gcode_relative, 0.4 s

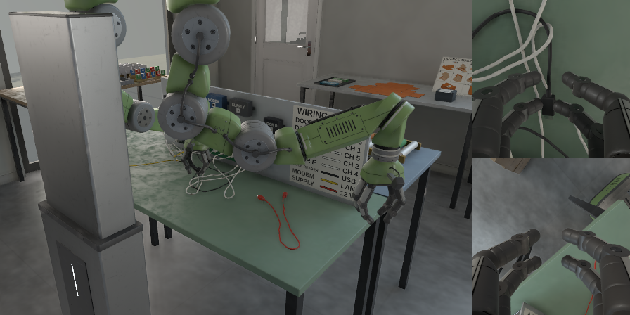R 353 -504 185, 0 0 -100, -72 70 0, 24, tips 19 -20 147, 18 20 147, -18 20 147, -18 -20 147. L 466 253 47, -5 4 -100, -42 90 6, 23, tips 19 19 146, 18 -19 146, -18 -17 146, -18 10 143. Base. Camera -490 -784 665, 70 61 -37, 65 -76 0

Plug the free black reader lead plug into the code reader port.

T1 G91 G1 X0.0 Y0.0 Z0.0 A0.0 B0.0 C0.0 S24.1
T2 G91 G1 X-28.2 Y26.4 Z-5.6 A-1.8 B-2.3 C37.7 S22.7
